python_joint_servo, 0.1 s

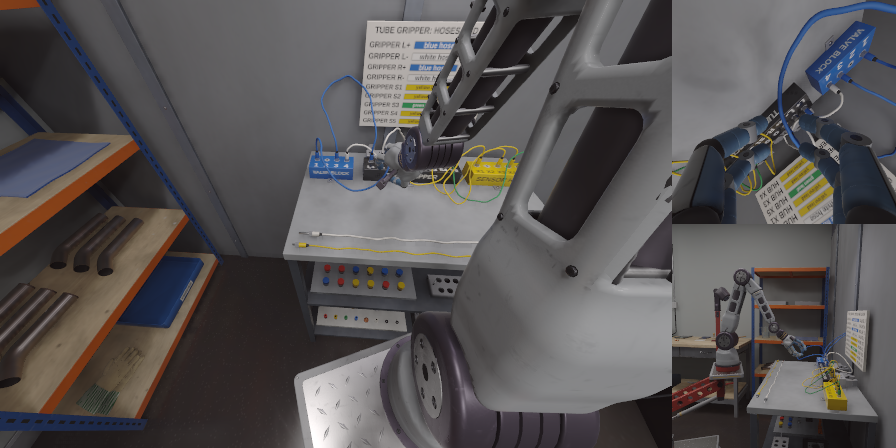R joints 19 10 143 -7 -22 -39, 763 -152 136, 72 -20 -66, 65 53 55, 34, tips 18 -25 147, 18 24 147, -18 25 147, -18 -25 147. Torso joints 410. Camera 287 166 500, 64 -20 -74, -30 -95 0
arm.servo_j([0.329, 0.174, 2.502, -0.123, -0.380, -0.680])
arm.gripper.move(0.034)
arm.move_thumb(0.018, -0.025, 0.147)
arm.move_index(0.018, 0.024, 0.147)
arm.move_middle(-0.018, 0.025, 0.147)
arm.move_ring(-0.018, -0.025, 0.147)
torso.move(0.410)

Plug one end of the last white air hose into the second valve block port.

arm.servo_j([0.256, 0.132, 2.479, -0.105, -0.213, -0.985])
arm.move_index(0.018, 0.025, 0.147)
arm.move_ring(-0.018, -0.026, 0.146)
